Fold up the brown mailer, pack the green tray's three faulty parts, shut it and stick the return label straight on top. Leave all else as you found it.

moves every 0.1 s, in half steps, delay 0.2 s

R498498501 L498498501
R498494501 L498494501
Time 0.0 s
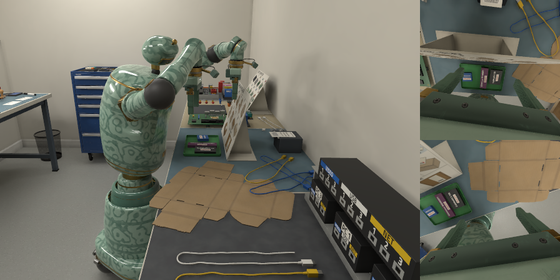C520 R486572531499600499485499401110e463543469 L532570589500600500486500401110e511526658

R496484500e491482501 L496482500e487476499
R496470500499500498500e484464501 L496468500e479456497
R494454502e481450503 L493452500499500498500e475444495
R496446500e480446506 L494446502e477446493
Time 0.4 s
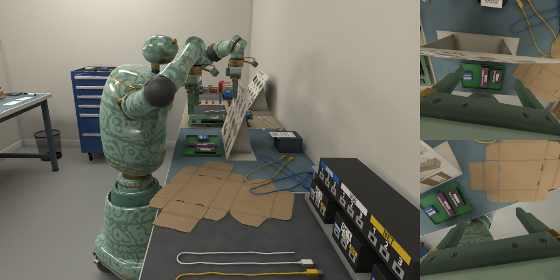C520 R486568531500600499485499401110e461539469 L532566589500600500486500401110e508521657

R500448500e482448505 L500448500e478450492
R500452500e484450505 L500452500e481454493
R498456501e484452505 L500456500e484456494
R498456501e484454505 L498456501e486458493
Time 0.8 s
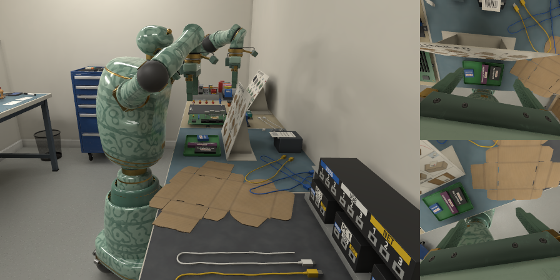C520 R485557531500600499485499401110e457528470 L531555589500600500486500401110e503510656

R500458500e486454504 L500458500e487460494
R500458500e486454504 L500458500e487460494
R501458502e486454504 L500460500e488462493
R501458502e488454503 L500460500e488464493
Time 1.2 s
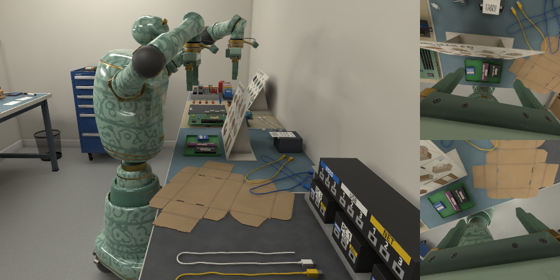C520 R485548531500600499485499401110e454518472 L532546589500600500486500401110e500501654

R500460500e488456503 L500462500e491464494
R500462500e488456503 L502462499e491464494
R500468500e489458502 L502468499e494466494
R501480502501500502500e491470501 L501480502e498478497
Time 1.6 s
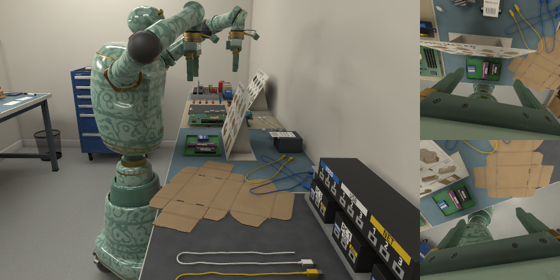C520 R486540531500600499485499401110e452508473 L532538589500600500486500401110e498493653

R503492501 L501494502e502492499
hold
L500498500500500500500
hold
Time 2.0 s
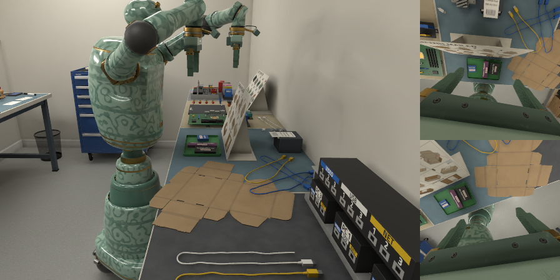C520 R486538531499600499485499401110e451504473 L532536589500600500486500401110e498491653

hold
B500499500
B500495498
B501488496
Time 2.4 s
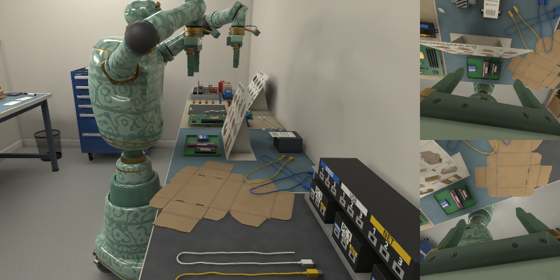C520 R486538531499600499485499401110e451504473 L532536589500600500486500401110e498491652

B502480494
B502473492
B502466489
B502460487
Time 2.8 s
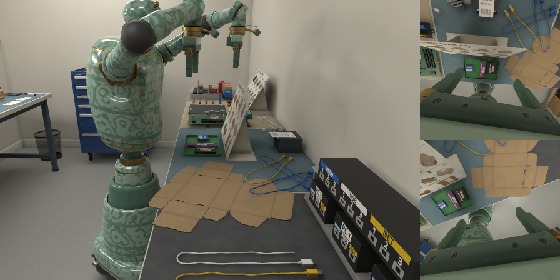C520 R485538522499600499484499401110e448504464 L532536579500600500484500401110e498491643

L498498497 B503455486
B503450484
B504445483
B504442482
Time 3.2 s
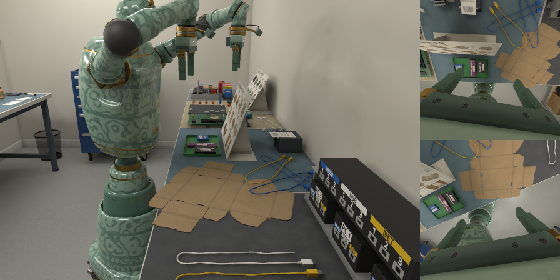C520 R480537501499600499479499402110e441504444 L529536555500600500480500402110e498491621

B504441482
B503440481
B503441481
B503442481
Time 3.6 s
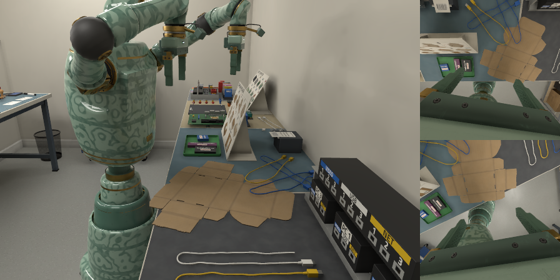C520 R472538471499600500474499403110e430504418 L524536523500600500475500403110e497491591

B503444483
B503446484
B503451485
B503457486
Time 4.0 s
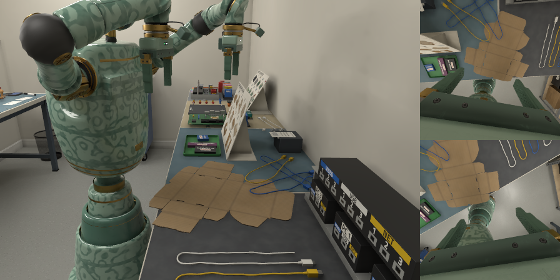C520 R463538444499600500469499405110e418504393 L518536493500600500470500405110e494491562

B503462488
B503469490
B502476492
B501483494
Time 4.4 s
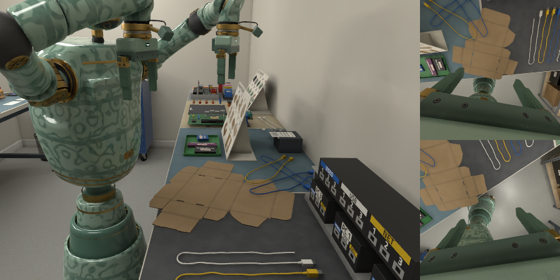C520 R456538426499600500466500406110e409504376 L512536473500600501466501406110e492491543

B500491497
hold
hold
hold
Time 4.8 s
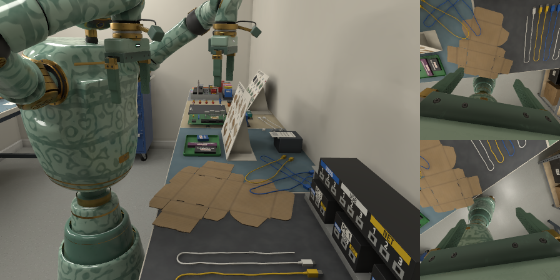C520 R453538421499600500465500406110e407504371 L511535467500600501465501406110e491491537

hold
hold
hold
hold
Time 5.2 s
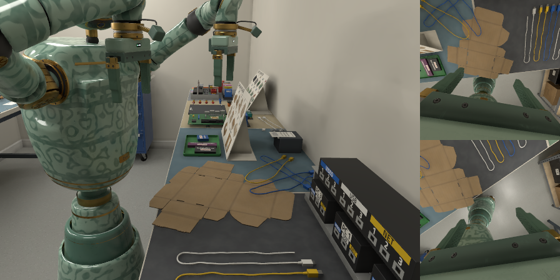C520 R454538421499600500465499406110e407504371 L511536467500600500465500406110e491491537

hold
R498500501
R499502506504502502500
R500504512508504505500
R502508518510506505500
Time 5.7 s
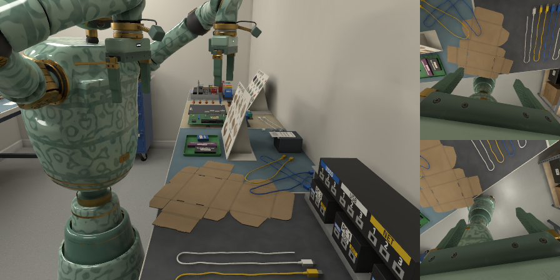C520 R454538421499600500465500406110e407504371 L511536467500600500465500406110e491491537

R501512523514508507500
R501514528518510510500
R501514535522512512500
R503514541525516517500
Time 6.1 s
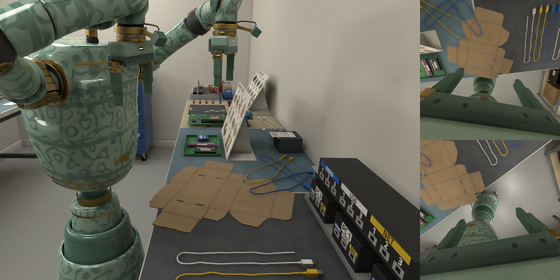C520 R454540425494599509460506409110e410508371 L511536467500600500465500406110e491491537

R501512547530518521500e521530499
R502510551534522523500
R500506555536526529500
R500502559539528535500
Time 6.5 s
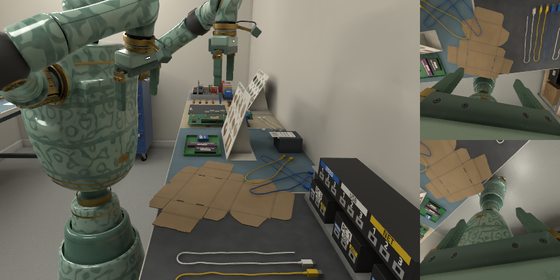C520 R454543434483594529447517417110e414514371 L511536467500600500465500406110e491491537

R504496562542530540500
R507488559545532547500
R511480557546536556500e518572503
R517472553548538564500e515582505
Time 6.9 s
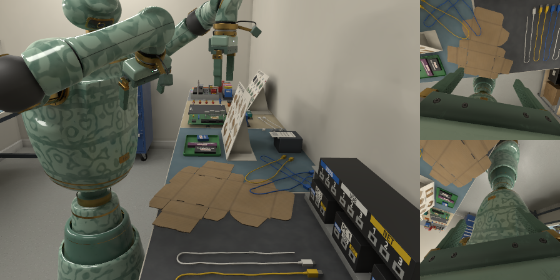C520 R455543447470575559426520436110e419525371 L511535467500600500465500406110e491491537

R526464545551538572500e509586506
R537460531551536579500e503586508
R550456515552534588500e499590513
R564456497554530599500e491594515
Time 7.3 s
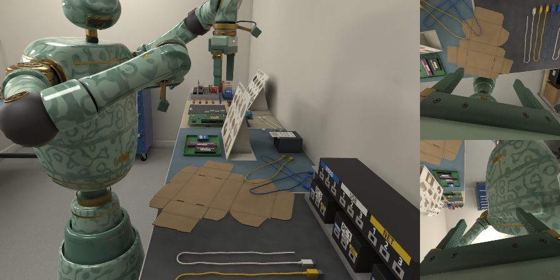C520 R460537458464532587407495463110e422543372 L511536467500600500465500406110e491491537

R579464475558526605500e481596519
R595480451563522614500e472598523
R616500428569518619500e465596527
R638520419571520621500e469584529
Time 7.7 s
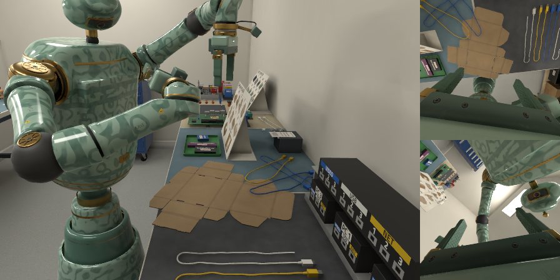C520 R475529456482474595424442470110e419562376 L511535467500600500465500406110e491491537

R649532428560522609500e484558527
R648538441548524597500e500534522
R638546452540522588500
R627560457538522585500
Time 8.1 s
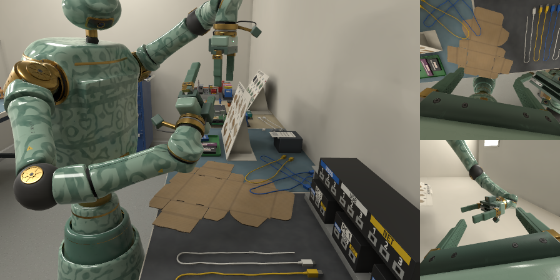C520 R504533441535440572479420444110e416575382 L511536467500600500465500406110e491491537

R618578455538520585500
R604594459541520586500
R586608464542520585500
R567618471542518585500
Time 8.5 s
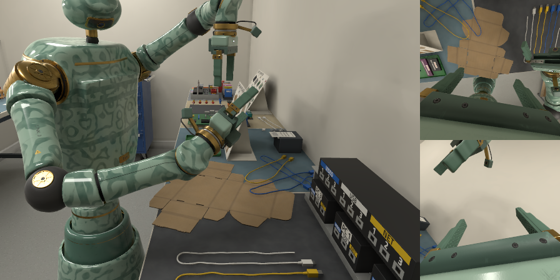C520 R530548431577459549516438423110e419576385 L511536467500600500465500406110e491491537

R550626478541518583500
R531624489537518581500e518504517
R517614496530518576500e523496514
R508590502519518566500e529490512
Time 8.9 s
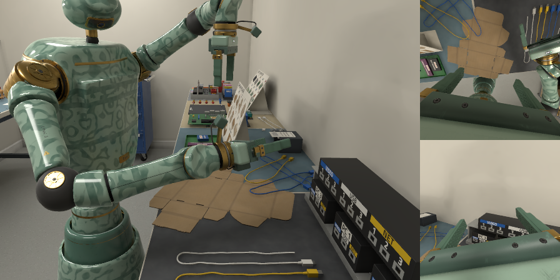C520 R543574425595501531530480407110e422579389 L511536467500600500465500406110e491491537

R502570506510518560500e535484513
R498548504501516554500e539476513
R493532500494516546500e541470512
R490520495489518543500e540468510
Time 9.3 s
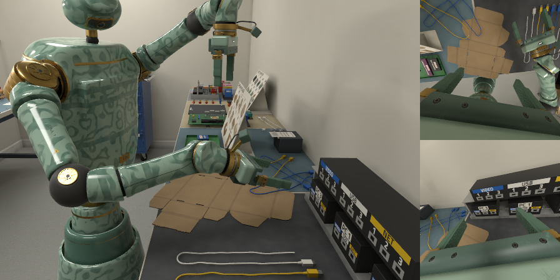C520 R545592426589542521520505402110e429576391 L511536467500600500465500406110e491491537

R487512491487518539500e538468511
R482506487487518535500e535470513
R480504487487520532500
R480506487491522530500
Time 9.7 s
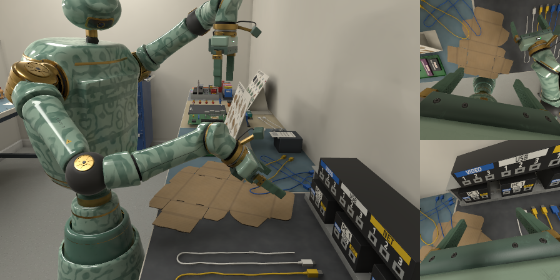C520 R543596424574567506506502400110e437569394 L511536467500600500465500406110e491491537

R478512492496522531500
R477518498501522531500
R474524505504522528500e524498530
R473528510508524528500e521506532
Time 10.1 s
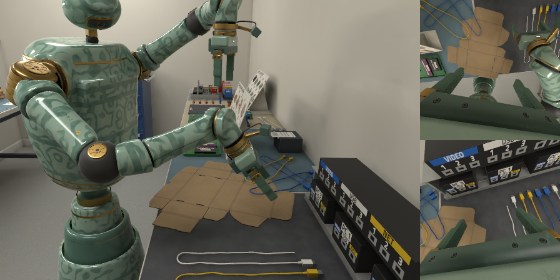C520 R538598422557581492491496400110e443565398 L511536467500600500465500406110e491491537

R474530515510522527500e519506533
R476528518511518524500e517504530
R477526520510516522500e513506527
R479522518507514519500e511506524
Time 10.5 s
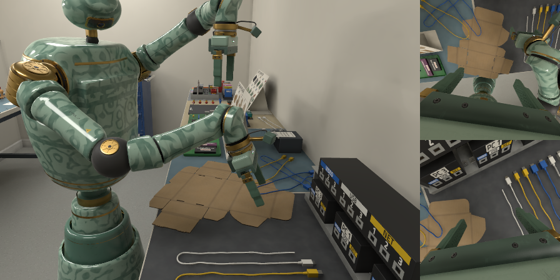C520 R533604424539591489475499403110e446566405 L511535467500600500465500406110e491490537

R483518514506510513500e509506518
R488512510504506509500
R493506507502504506500
hold
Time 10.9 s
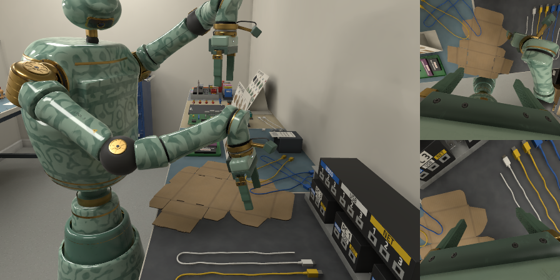C520 R529608427526596491466500406110e448568408 L511536467500600500465500406110e491491537

hold
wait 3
R497498499
hold
hold
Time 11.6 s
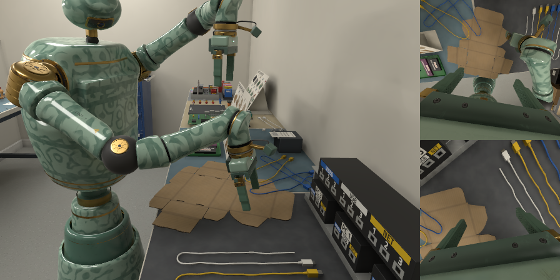C520 R529609428524596491465500406110e448568409 L511536467500600500465500406110e491491537

hold
R498540501501500502460 L514538503490498499460
R499580503501500502460 L527580504480498499460
R502602503500502500460 L536598508476498499460
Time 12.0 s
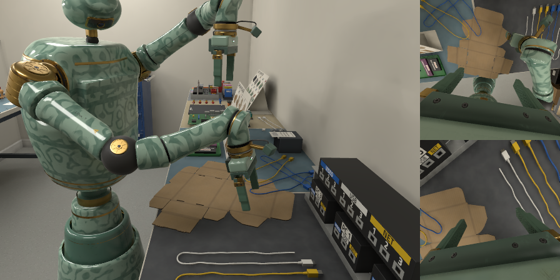C520 R528611427524597491465500406102e448569409 L512538467501600498466498406108e492492539

R501592502502502499460 L536594508476498499460
R497556499502500499460 L532594506476496499460
R497520499499500498467 L531594504476496499461
L534594504476498499500
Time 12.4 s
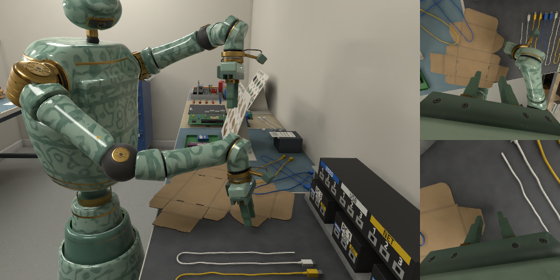C520 R528630428524597492465501406022e446574413 L519560469501598481467482407028e501508551

L535594506476498499500
L535596506476496499500
L532594506476496499500
L534594504476498499500
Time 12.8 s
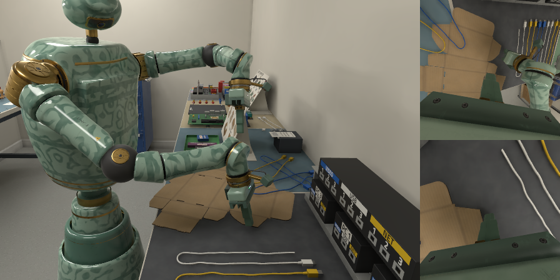C520 R528630428524597491464500407000e446575413 L527581470502593464469466411000e505525560

L535596506476498499500
L537596505477496498500
L535596506477496498500e489572516
L533596503480496499500
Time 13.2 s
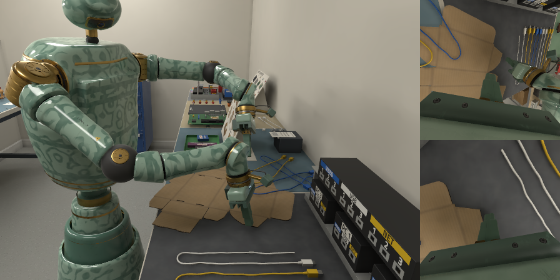C520 R528630428524597491464500407000e446575413 L534601471503586449470452418000e504543566

L529598501486498500500
L524602497490498499500
L518598495
L509562496
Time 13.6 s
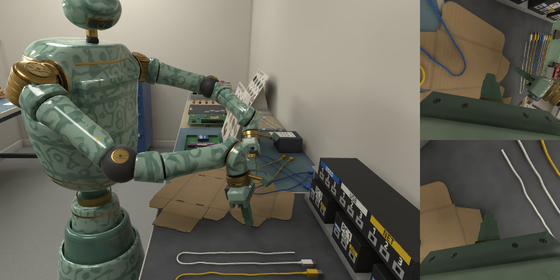C520 R528630428524597491464500407000e446575413 L540623472504579439471443423000e501558565

hold
hold
L498498501
hold
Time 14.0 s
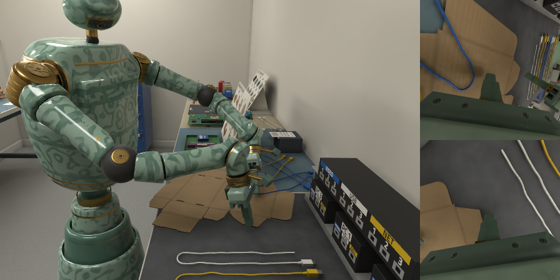C520 R528630428524597491464500407000e446575413 L541631471505579439471442423000e500563562

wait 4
L499498498
L499496498
hold
hold
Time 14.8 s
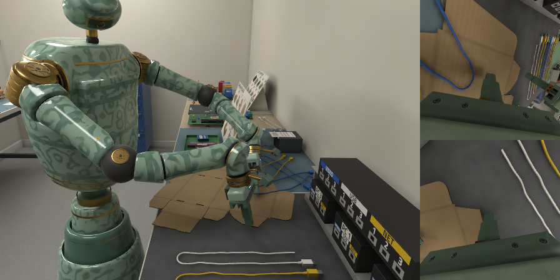C520 R528630428524597491464500407000e446575413 L541630471505579439472442423000e500563562

hold
R498512504 L498506508
R498526508 L497514514500502500500
R498532508 L498520511
R502526506 L499522503
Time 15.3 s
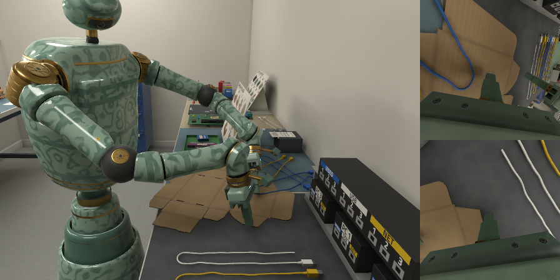C520 R528632428524597491464500407000e446576414 L541631472505579439471443423000e499563563

R499516503 L499514498
hold
R499514503
hold
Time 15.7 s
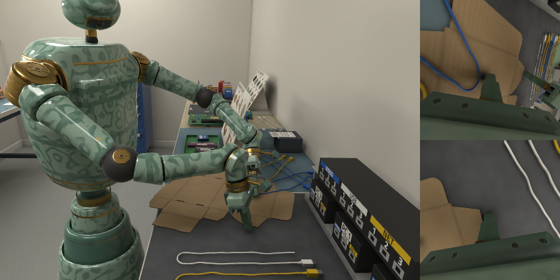C520 R528635429525596490464500407000e446576415 L540634473505579439471442424000e499565562

hold
R502506511 L500512500
R506500517 L500514500
R505490518503500501500 L500514500
R504480509
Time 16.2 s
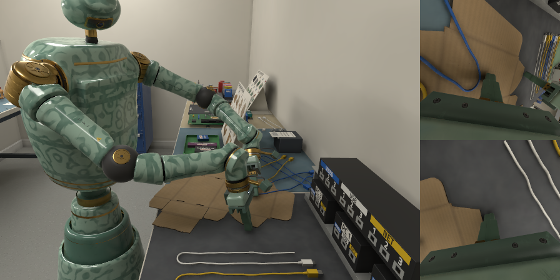C520 R528635429524597490464499407000e446576416 L540634473505579438471442424000e499565563

R504472507
R506472510
R507472515
R507472519503500498500
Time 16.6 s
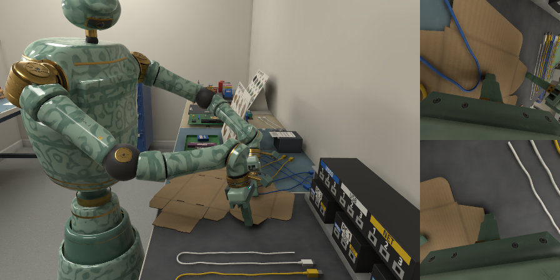C520 R529631431524597491464500407000e447575416 L540634473504579438471442424000e498565563

R512474526513500491500
R514478534522500483500
R518486543526500478500
R521494551528502477500
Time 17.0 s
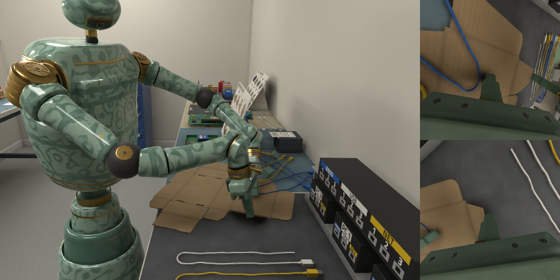C520 R531625435527596495464506407000e447575415 L541634473505579438471442424000e499565562

R522502557526502478500
R523506554526502478500
R523514554523504480500
R521522551520504483500
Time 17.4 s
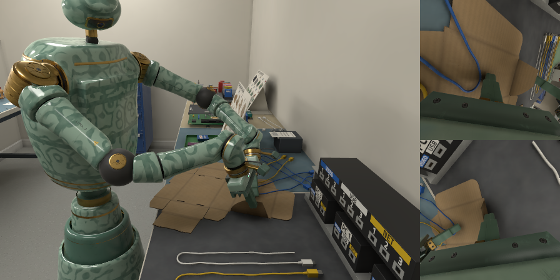C520 R534624445542590513466529411000e443580415 L541634473505579438471442424000e499565563

R521530551516504485500e492516522
R516532544514502489500
R511524528507500493500
R505516511
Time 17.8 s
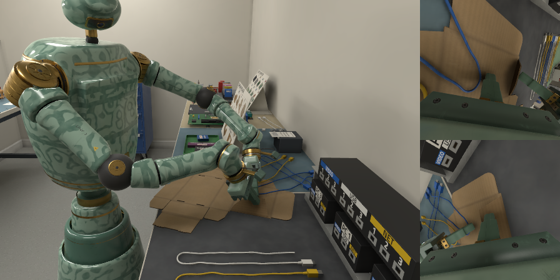C520 R539629456553582523467545417000e442583420 L541634473505579438471442424000e498565562

R502506503
R501504502
hold
R501496502
